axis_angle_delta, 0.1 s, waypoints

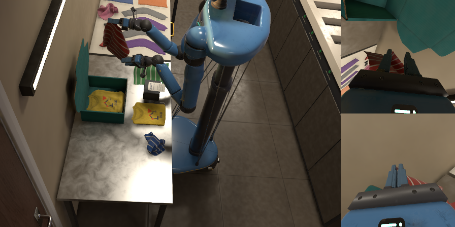R 643 -90 428, 99 7 -9, -1 -78 -63, 6. L 491 64 272, 91 -6 -41, 39 44 81, 35. Base. Camera 52 1448 1653, 4 -62 -79, -96 -23 13

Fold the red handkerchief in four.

right position: 0.1 0.0 0.3; rotation: -0.94 -0.08 -0.34 3.7; gripper: 0.3
left position: -1.2 -1.7 -1.5; rotation: -0.95 -0.16 0.25 16.7
base: 0.0 0.0 0.0
